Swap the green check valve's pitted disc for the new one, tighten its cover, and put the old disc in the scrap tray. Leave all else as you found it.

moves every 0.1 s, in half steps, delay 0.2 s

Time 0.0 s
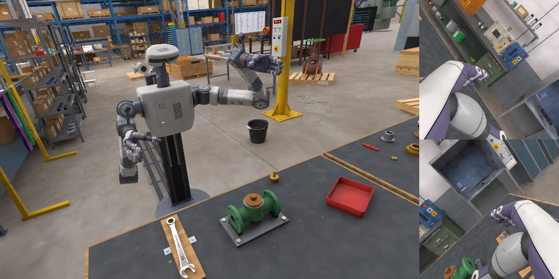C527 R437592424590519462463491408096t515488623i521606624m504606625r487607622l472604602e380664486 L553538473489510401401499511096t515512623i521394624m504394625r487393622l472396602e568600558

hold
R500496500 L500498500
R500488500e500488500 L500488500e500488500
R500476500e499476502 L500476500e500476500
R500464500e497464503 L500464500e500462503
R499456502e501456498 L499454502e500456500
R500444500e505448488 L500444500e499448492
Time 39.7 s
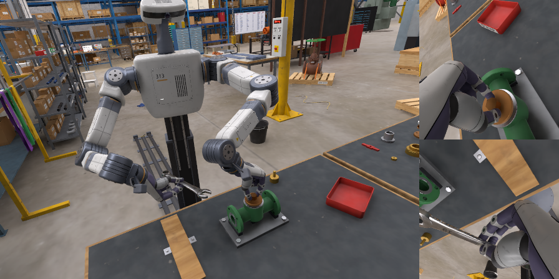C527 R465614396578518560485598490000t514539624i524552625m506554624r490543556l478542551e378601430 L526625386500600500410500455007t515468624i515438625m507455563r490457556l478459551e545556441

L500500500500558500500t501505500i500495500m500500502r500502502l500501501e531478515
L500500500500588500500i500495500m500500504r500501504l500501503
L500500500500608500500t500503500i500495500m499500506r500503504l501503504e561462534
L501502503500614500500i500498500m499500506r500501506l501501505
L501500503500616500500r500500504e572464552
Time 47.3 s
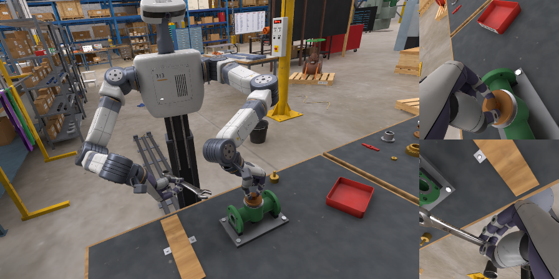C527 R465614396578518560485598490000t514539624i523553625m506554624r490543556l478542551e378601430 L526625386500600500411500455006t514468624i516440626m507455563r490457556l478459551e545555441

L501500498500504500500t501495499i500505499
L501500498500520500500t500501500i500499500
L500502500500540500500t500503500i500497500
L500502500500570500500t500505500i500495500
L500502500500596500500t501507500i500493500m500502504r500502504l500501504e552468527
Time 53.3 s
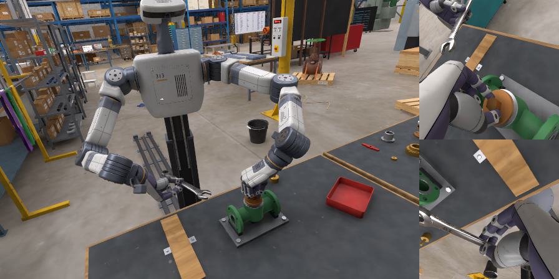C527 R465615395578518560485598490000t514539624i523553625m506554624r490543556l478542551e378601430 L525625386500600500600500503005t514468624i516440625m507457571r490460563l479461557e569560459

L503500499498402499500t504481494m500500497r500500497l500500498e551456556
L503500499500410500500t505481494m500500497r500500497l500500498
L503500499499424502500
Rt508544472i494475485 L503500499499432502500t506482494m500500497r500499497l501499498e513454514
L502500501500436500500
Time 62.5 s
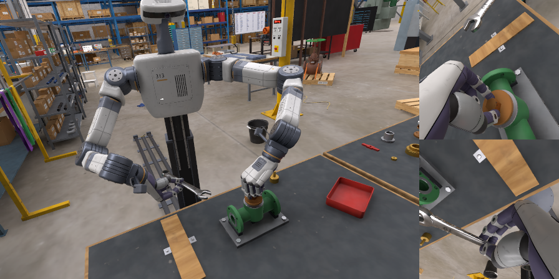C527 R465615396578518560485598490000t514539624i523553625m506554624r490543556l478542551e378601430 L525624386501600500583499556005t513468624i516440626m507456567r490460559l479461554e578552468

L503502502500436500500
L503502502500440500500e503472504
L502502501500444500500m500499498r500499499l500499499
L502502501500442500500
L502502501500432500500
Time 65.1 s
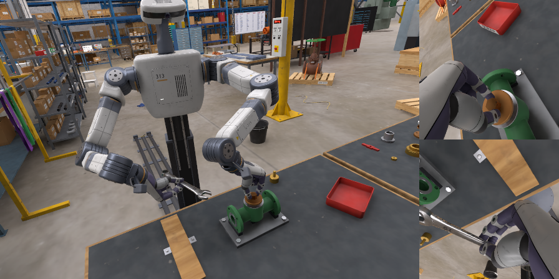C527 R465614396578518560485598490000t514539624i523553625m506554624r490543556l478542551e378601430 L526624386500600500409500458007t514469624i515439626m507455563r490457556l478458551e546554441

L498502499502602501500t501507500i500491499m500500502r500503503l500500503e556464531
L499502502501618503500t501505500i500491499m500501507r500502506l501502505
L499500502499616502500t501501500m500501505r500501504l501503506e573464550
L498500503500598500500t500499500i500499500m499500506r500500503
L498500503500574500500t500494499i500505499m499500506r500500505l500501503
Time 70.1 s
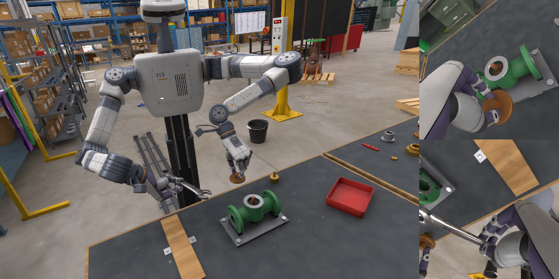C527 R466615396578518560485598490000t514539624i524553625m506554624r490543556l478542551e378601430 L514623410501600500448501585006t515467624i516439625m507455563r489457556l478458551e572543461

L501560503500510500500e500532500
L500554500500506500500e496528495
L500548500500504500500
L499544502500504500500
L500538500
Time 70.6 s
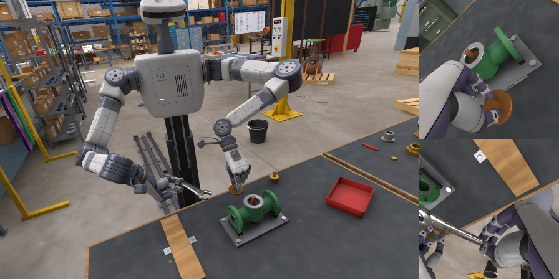C527 R466615395578518560485598490000t514539624i524553625m506554624r490543556l478542551e378601430 L514638411501600500459500591006t515467624i516439625m507455563r489457556l478458551e572551460

L499534502499502502500
L500528500
L499524502
L500520500
hold
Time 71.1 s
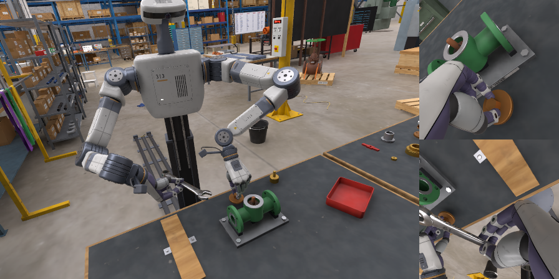C527 R466615395578518560485598490000t514539624i524553625m506554624r490543556l478542551e378601430 L514646412500600500460500592006t515467624i516439625m507455563r489457556l478458551e571556460

L500502500
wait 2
Lt501492498i500507498
Lt500499500i500500501
L500498500t500502500i500498500
L500496500t500504500i501496500e497492496
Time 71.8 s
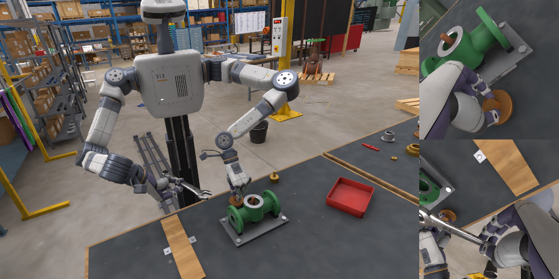C527 R465615395578518560485598490000t514539624i524553625m506554624r490543556l478542551e378601430 L514649412500600500460500592006t515468624i516439625m507455563r489457556l478458551e571558460

L500492500t500507500i500494500m500500502r500501502l500501501
L500484500i499494500m500501506r501503503l501503503
L501476503i499497500r500502506l500501504
L500466500i499499500m500500506r500501504l501501503
L500456500m500500505l500499504
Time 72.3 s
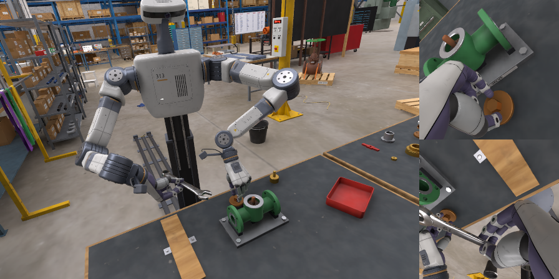C527 R465615395578518560485598490000t514539624i524553625m506554624r490543556l478542551e378601430 L514647412500600500460500592017t514475624i516431625m507456567r490459558l478460553e571555460

L501448498501502498500i500499500m500501504r500500502l501501504e507466504
L502438497499508497500m499501503r500500502l501501504e511456509
L502430492499516497500r500500502e517446514
L505432487498528495500m500500501r500500502e518446521
L510440483497536494500r500500502e518450526
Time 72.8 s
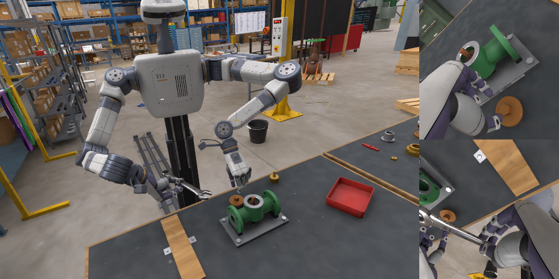C527 R465615395578518560485598490000t514539624i524553625m506554624r490543556l478542551e378601430 L514634411501600500463501593018t514476624i515430625m506457574r490460563l479461559e574546463

L510452483497538494500r500500502e518460529
L508462482497536494500e517470528
L506470485498530495500e510474519
L505476487497524496500
L504486493499514497500
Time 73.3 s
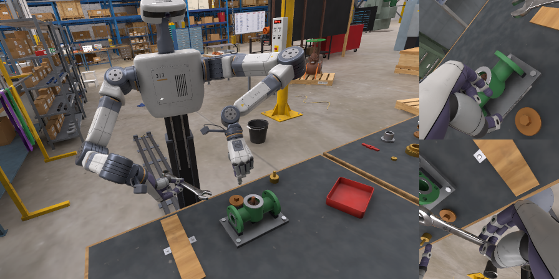C527 R466615396578518560485598490000t514539624i524553625m506554624r490543556l478542551e378601430 L516621407506600496492504600018t514476624i516430625m506457574r490460566l479461560e578536469

L501496498498506499500
hold
hold
hold
Lt501501501i500499501m500500501
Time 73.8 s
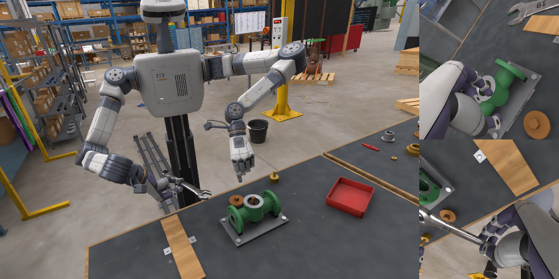C527 R466615395578518560485598490000t514539624i524553625m506554624r490543556l478542551e378601430 L516619405507600495501505600018t514476624i516430625m506457574r490460566l479461560e579535470

Lt500509502i501490502m499499512
Lt500521502i501478502m498489532
Lt500529499i504474500m497463546
Lt501526497i506477497m500443536
Li507487497m502455516
Lt500507498i504494498m503472501
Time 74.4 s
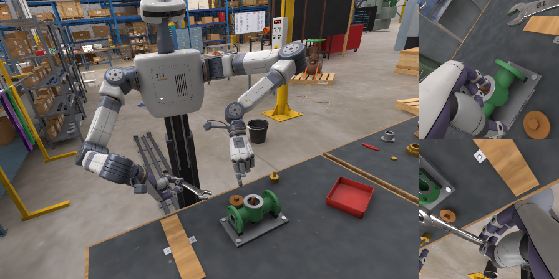C527 R466615395578518560485598490000t514539624i524553625m506554624r490543556l478542551e378601430 L516619405507600495501505600068t515502626i518404627m504433618r490460566l479461560e579535470

Rt509544472m499480488 Lm501489499
hold
L502500497501506498500t500489501i500510500m500512500
L505500491499516497500m500512500
L507500488497526496500t500486501i500509500m500512500e511508518
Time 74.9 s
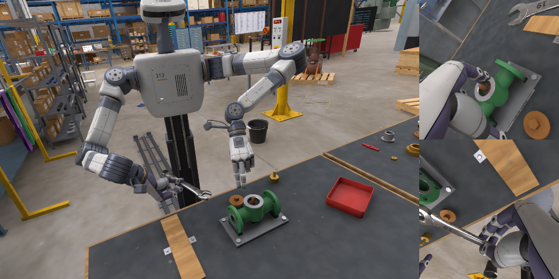C527 R465615395578518560485598490000t515539624i524553625m505554624r490543556l478542551e378601430 L516619405507600495501505600096t515512623i523398626m506395625r490460566l479461560e579535470

L509498484497532494500t500488500i501509499m500512500e515514522
L511498481497538494500t500488500i500511500m500512500e509500517
L511498476498546492500t500488500i500511500m500512500e511498518
L511500476496548491500t500489500i500512500m500512500e508496514
L511500476496550491500t500490500i500512500m500512500e506496510
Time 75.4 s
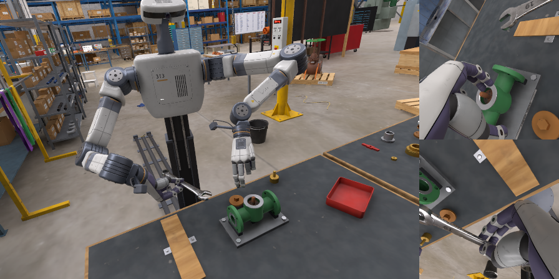C527 R466615396578518560485598490000t515539624i524553625m505554624r490543556l478542551e378601430 L518619402510599491523506597062t515492624i524415625m506415625r490460566l479461560e581536473

L513498477496548491500t500491500i500512500m500512500e503492506
L513498477495548493500t500490500i500506500m500505500e497488498
L510498478495544493500t500501500i500502500e496488495
L510498478495542493500t500495499i500505499m500504499r500500499l500500499e495494493
L509500480498540492500t500497500i500502500m500502500r500499500l500499500e498506495
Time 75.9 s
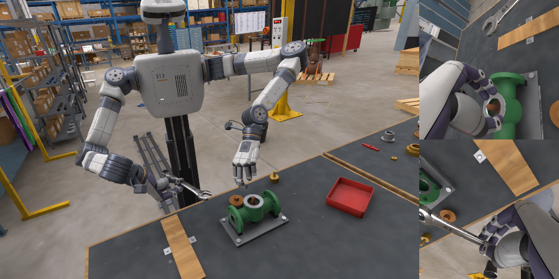C527 R466615396578518560485598490000t515539624i524553625m505554624r490543556l478542551e378601430 L521618395512598483564506576028t515475625i524432626m506432626r490460566l479461560e581533475

L511500481497538494500t500493499i500503499m500503499r500500499l500500499e500518496
L509500484497536494500t500499500i500499500m500499500r500500501l500500501e503528499
L508500486497534494500
L507502488497532494500
L508504486497528496500
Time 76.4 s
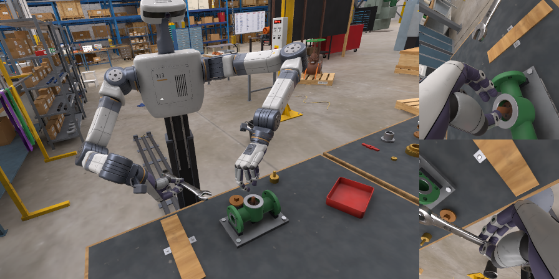C527 R466615396578518560485598490000t515539624i524553625m505554624r490543556l478542551e378601430 L524618390511596476585503552021t515471624i524435625m506434625r490460566l478461560e581538474

L507514488497524496500
L505526491497520496500
L503534495497514496500
L502536497
Ri493475486m500481489 L501532498
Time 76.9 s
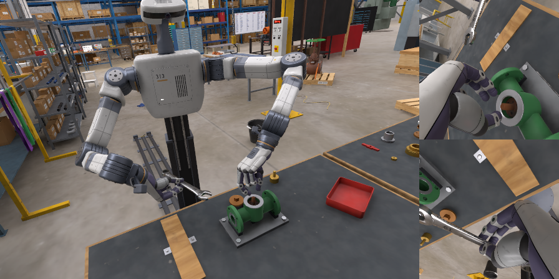C527 R466615395578518560485598490000t515539624i524553625m505554624r490543556l478542551e378601430 L525622387509596472594501533023t515472624i524434625m506434625r490460566l478461560e581546472

L500528500500502500500
L500518500
hold
L499504502
hold
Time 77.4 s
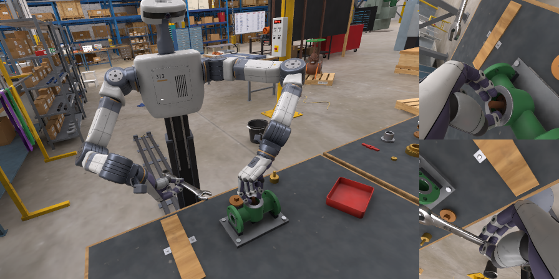C527 R466614396578518560485598490000t515539624i524553625m505554624r490543556l478542551e378601430 L525628387509595471595500530022t515472624i523436625m506434625r490460566l478461560e580550471

Li501498501
Rt508543472i493475485m499480488 Lt500496500i501502501m500504500
Li500503500
Lt500495500i500504500m500505500
Lt500496500i500505500m500505500
Lt500496500m500505500
Lt500496500i500505500m500505500
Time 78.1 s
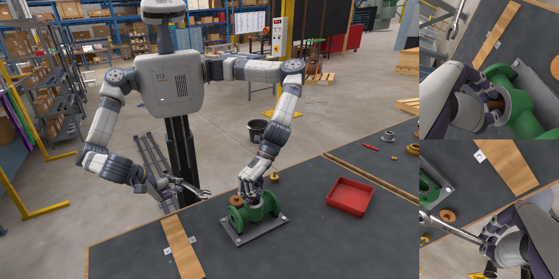C527 R465615395578518560485598490000t515539624i524553625m506554624r490543556l478542551e378601430 L525628387509595472595500530013t515468624i524440625m506439625r490460566l478461560e580550471

Lt500496500i500505500m500505500
Lt500501500i500505500m500505500
Lt500497499i500501499m500501499l500500499
Lt501491498i499502499m500502498r500500498l501500498
Lt502486495i499503498m500504497r500500497l501500497
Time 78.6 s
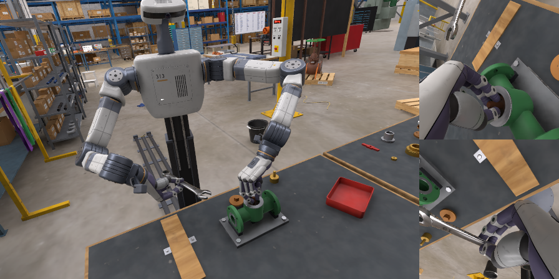C527 R465615396578518560485598490000t515539624i524553625m506554624r490543556l478542551e378601430 L525628387509595472595500530006t515466625i524446626m506444626r490460566l478461560e580550471

Lt501486495i498505498m500506497r500500497
Lt501487496i498506498m499507497r500500497l501500497
Lr500500497
L500496500i499507498r500500497l501499498
L500492500r500500497l500500498e499486497
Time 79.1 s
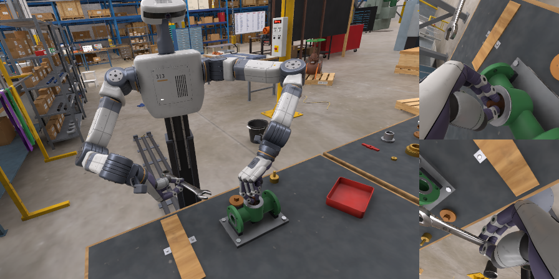C527 R466615395578518560485598490000t515539624i524553625m506554624r490543556l478542551e378601430 L525628387509595472595500530004t515463624i523445625m506444625r490460562l479461556e580550471

L500486500e499486497
L498480499r500499497l500500498
L499474502
L500466500
L500460500r499499499l500499499
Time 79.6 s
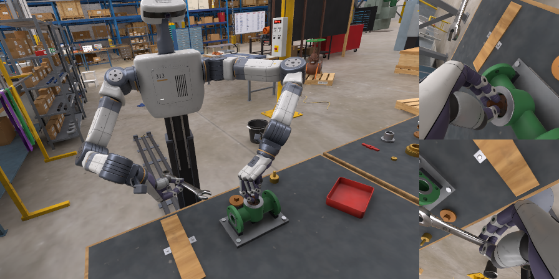C527 R466615395578518560485598490000t515539624i524553625m506554624r490543556l478542551e378601430 L525627387509596472595500530002t515463624i524446625m506444625r490460559l479461553e580548471

L500456500
L502454501
L511448501499498502500t500489496r500499499l500499499
L526446503500496504500e512480523
L556462506499492511500e522498542
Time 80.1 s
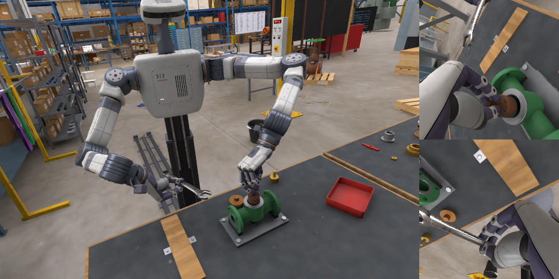C527 R465615395578518560485598490000t515539624i524553625m506554624r490543556l478542551e378601430 L526616387509595471595500530002t515463624i524447625m506444625r490459557l478459552e582543474

L585482511497488517500e529520555
L613498515495486522500e531534568
L625502515495484522500e526532565
L628506517497484521500e518532554
L627508518500484516500e512526544
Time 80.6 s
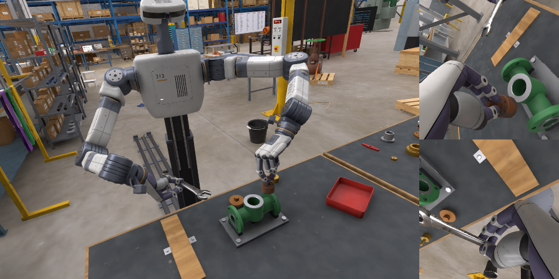C527 R466615395578518560485598490000t515539624i524553625m506554624r490543556l478542551e378601430 L544610389499595470591513538002t515463624i524447625m506444625r490458556l478459551e588547488

L625514522503482511500e508516530
L621520526505482503500e507510524
L617528529508480493500e505504519
L613534531511478485500e505498516
L606536532510474483500
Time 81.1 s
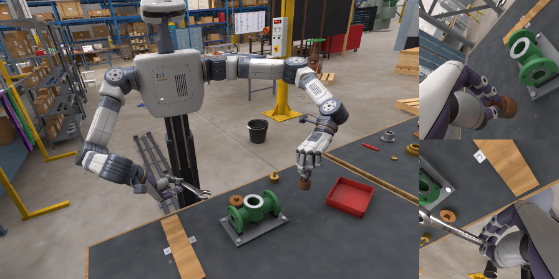C527 R466615395578518560485598490000t515539624i524553625m506554624r490543556l478542551e378601430 L576614394494595470583521552002t515463624i524447625m506444625r490458556l478459551e590551496

L598536530508472482500
L588534526507472483500
L580528524506474485500
L573524520502476488500
L564520517501478489500
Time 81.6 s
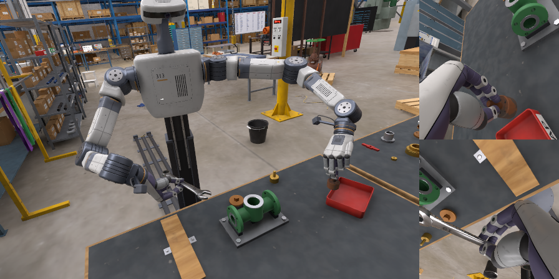C527 R466615395578518560485598490000t515539624i524553625m506554624r490543556l478542551e378601430 L601623401513597479571506570002t515463624i524447625m506444625r490458556l478459551e591552499

L551516515502482492500e501498503
Ri493476486m498480487 L542512512501486494500e500498500
L524506506500492496500e500498500
hold
hold
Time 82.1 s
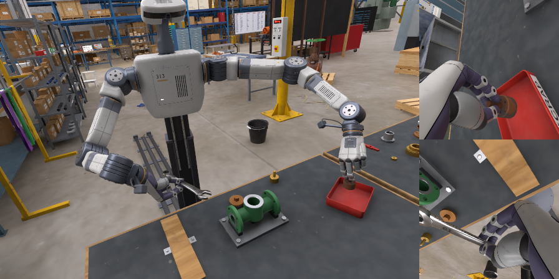C527 R466615395578518560485598490000t515539624i524553625m506554624r490543556l478542551e378601430 L616628405523596483559500581002t515463624i524447625m506444625r490458556l478459551e591552500

Lt499489496m500508496r500499499
hold
hold
L503516502499498506500
L506534506500498512500
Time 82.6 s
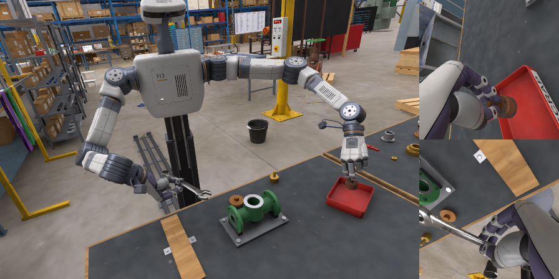C527 R466615395578518560485598490000t515539624i524553625m506554624r490543556l478542551e378601430 L616628405524596483559500581002t515463624i524447625m506444625r490457556l478459551e591552500

L508546507500500512500
L507542504500500509500
L503536504499500506500
L501530503
L499524502
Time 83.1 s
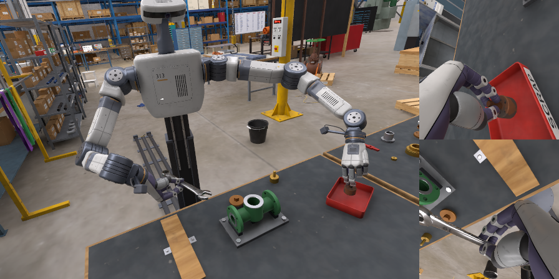C527 R466615395578518560485598490000t515539624i524553625m506554624r490543556l478542551e378601430 L617637406516597484558504582002t515463624i524447625m506444625r490457556l478459551e589559496

L500520500e495522497
L500512500
hold
hold
hold
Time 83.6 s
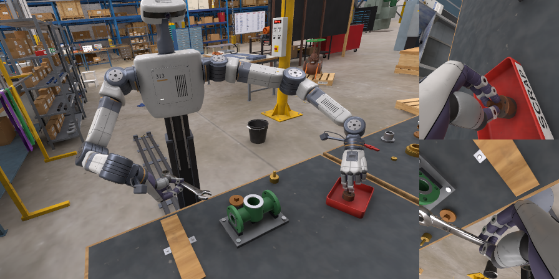C527 R466615395578518560485598490000t515539624i524553625m506554624r490543556l478542551e378601430 L617643406515597483558505581002t515463624i524447625m506444625r490457556l478459551e588563495

L499498502t500494498i499502499m500504498
Lt499500500i500501500m500501500
L500496500t500502500i500498500m500498500
L500494500t500504500i500496500m500496500
L500490500t500510499i502485500m500490499r500501502l500501501
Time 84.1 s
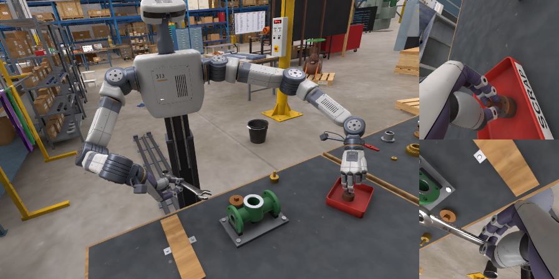C527 R466615395578518560485598490000t515539624i524553625m506554624r490543556l478542551e378601430 L617643406515597483558505582004t514464624i524447626m506443626r490457556l478459551e588563495

L499484502t500510500i501485500m500490500r500502506l501503503
L499478502t501505500i499491500m500494500r500501504l501502505
L499470502i498499500r500503504
L493454505502500501500r500502504l500500502
L480442512503502502500i500501500l500500502
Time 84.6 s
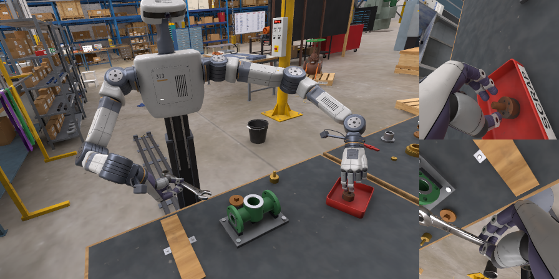C527 R466615395578518560485598490000t515539624i524553625m506554624r490543556l478542551e378601430 L617639406516597483558505581027t515474624i524431625m506433625r490459560l479461555e589560497

L453444526506508501500
L426454539511512501500r500499502l501500502
L403468551514512499500
L390480558514510496500l500500502
L382496563510508494500r500500501
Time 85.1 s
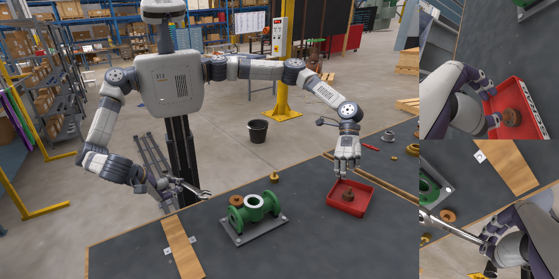C527 R466615396578518560485598490000t515539624i524553625m506554624r490543556l478542551e378601430 L606627412514598488562501578026t515474624i524433625m506433625r490460565l479461558e592552509

L380508563508508493500
L386514565502508492500
L391514563496508495500
L402512560492508498500
L413508557489508499500
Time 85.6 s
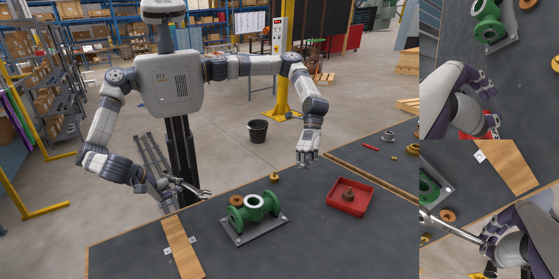C527 R465615395578518560485598490000t515539624i524553625m506554624r490543556l478542551e378601430 L578627428521598492567492574026t515474624i524433625m506433625r490460566l478461559e593548525

L426504550488508500500
L433502545487508502500
L445502538490508501500
L456502530491506500500
L474502518
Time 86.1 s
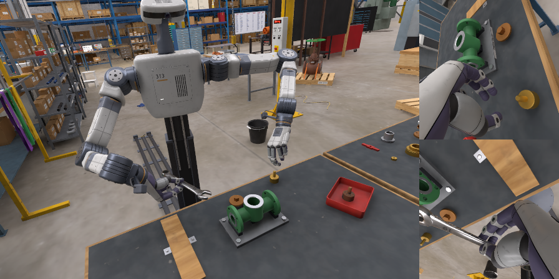C527 R465615396578518560485598490000t515539624i524553625m506554624r490543556l478542551e378601430 L559628440520596482572498570026t515474624i524433625m506433625r490460566l478461559e591546535

L490500506
hold
hold
hold
L505520498t500499500i500502500m500501500
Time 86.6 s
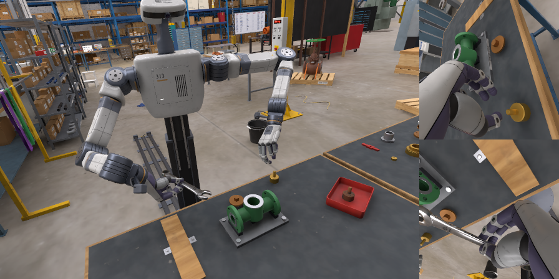C527 R465615395578518560485598490000t515539624i524553625m506554624r490543556l478542551e378601430 L554629443520596479573500568026t515474624i524433625m506433625r490460566l478461559e591546537

L509540496t500494499i500504499m500503499r500499498l501500499
L513550493t500499500i500501500m500501500r500499500l501500500
L511546492t500495499i500503499m500503499r500500499l500500499
L511540492t500500501i500501500m501500500r500500501l500500501
L507534495t500495499i499503499m500503499r500500499l500500499
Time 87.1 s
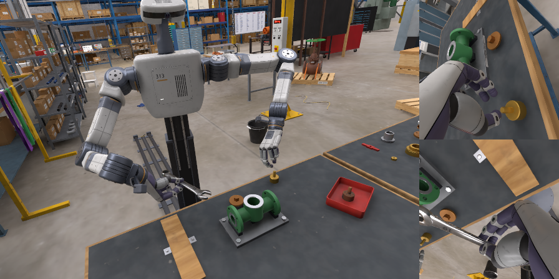C527 R465615396578518560485598490000t515539624i524553625m506554624r490543556l478542551e378601430 L555635443520596479573500568020t515470624i524435625m506435625r490460565l479461559e591547533

L507528495500498500500t500503501i500498501m500499501r500500501l500500501
L505524496
L505514496
hold
L500500500
